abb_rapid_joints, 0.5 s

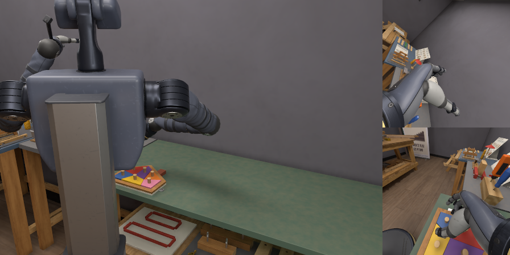R joints 56 31 -77 80 103 -48 -17, 500 -10 918, -40 30 -86, 56 83 3, 47, tips 15 4 124, 15 89 125, 6 43 74, -10 41 63, -21 39 58. L joints 59 29 -21 129 9 -89 123, 574 187 1445, 82 -57 2, -57 -82 -2, 96, tips 15 12 123, 21 -106 124, 4 -106 125, -13 -107 122, -28 -104 102. Torso joints 798. Base. Camera -853 -199 1515, 94 -9 -32, -9 -100 1
T_ROB_R: MoveAbsJ [55.9,30.9,-76.7,80.1,102.8,-48.1,-17.0], vmax, fine, tool0;
T_ROB_R: g_MoveTo 47.3;
T_ROB_R: Set_thumb [15.5,3.9,124.3];
T_ROB_R: Set_index [15.0,88.9,125.5];
T_ROB_R: Set_middle [6.2,43.4,73.9];
T_ROB_R: Set_ring [-10.2,40.9,63.5];
T_ROB_R: Set_little [-21.2,38.5,58.4];
T_ROB_L: MoveAbsJ [59.1,29.1,-21.1,129.2,8.9,-89.1,122.9], vmax, fine, tool0;
T_ROB_L: g_MoveTo 96.0;
T_ROB_L: Set_thumb [15.0,12.0,123.1];
T_ROB_L: Set_index [21.1,-105.6,124.2];
T_ROB_L: Set_middle [4.0,-106.2,125.3];
T_ROB_L: Set_ring [-12.6,-106.9,121.5];
T_ROB_L: Set_little [-28.2,-104.4,102.2];
Set_torso [798.0];
Set_base [0.0,0.0,0.0];

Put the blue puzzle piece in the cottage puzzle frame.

T_ROB_R: MoveAbsJ [57.5,47.7,-83.0,109.8,74.3,-33.8,29.2], vmax, fine, tool0;
T_ROB_R: g_MoveTo 47.8;
T_ROB_R: Set_thumb [15.4,3.3,124.2];
T_ROB_R: Set_index [15.1,89.1,125.5];
T_ROB_R: Set_middle [6.2,43.4,74.1];
T_ROB_R: Set_ring [-10.1,39.8,66.1];
T_ROB_R: Set_little [-21.5,39.4,60.0];
T_ROB_L: MoveAbsJ [59.0,29.1,-21.2,129.2,8.8,-89.1,122.9], vmax, fine, tool0;
Set_base [0.1,-0.1,0.0];
